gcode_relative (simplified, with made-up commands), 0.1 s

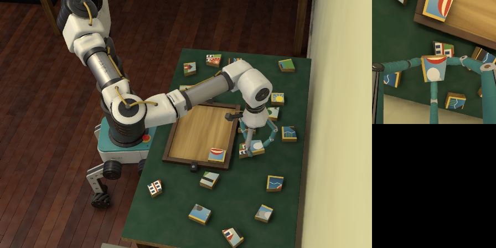R 568 -449 66, 1 0 -100, 41 91 0, 56, tips 0 -35 199, 31 17 199, -28 16 199. Base. Camera 479 -1351 1354, -9 61 -78, 99 1 -10

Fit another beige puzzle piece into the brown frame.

G91 G1 X-14.9 Y6.5 Z-0.1 A-0.2 B0.0 C8.7 S41.6
